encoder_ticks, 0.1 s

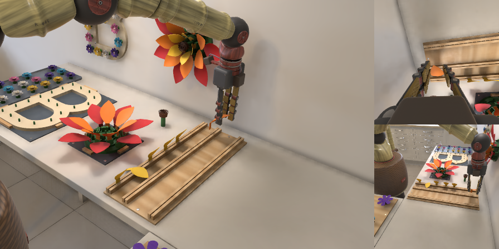R joints 8 43 26 42 4 64 73, 830 -91 93, 7 5 -100, -99 -13 -8, 36. Torso joints 216. Base. Camera 53 -737 647, 59 62 -51, 74 -66 6
2137,2542,2342,2531,2095,2777,2880,36,216,0,0,2048

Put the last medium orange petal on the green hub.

2116,2455,2375,2599,2099,2771,2704,35,216,0,0,2048
